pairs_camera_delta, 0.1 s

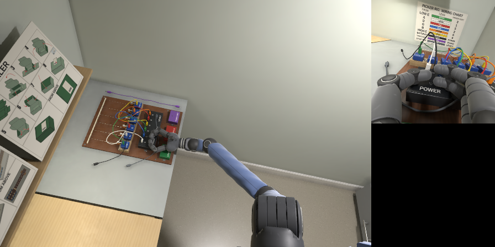R -209 90 1708, -99 -13 11, 16 -89 42, 3, tips 0 -15 159, 15 11 160, -15 11 161. Base. Camera 1557, 12 -54 -83

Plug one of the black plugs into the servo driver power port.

position x=+0 y=+2 z=+3 rotation rx=-1.0 ry=-0.5 rz=+0.0 grip=-3 thumb thumb_x=+0 thumb_y=+17 thumb_z=-11 index index_x=+0 index_y=-13 index_z=-7 middle middle_x=+0 middle_y=-14 middle_z=-8
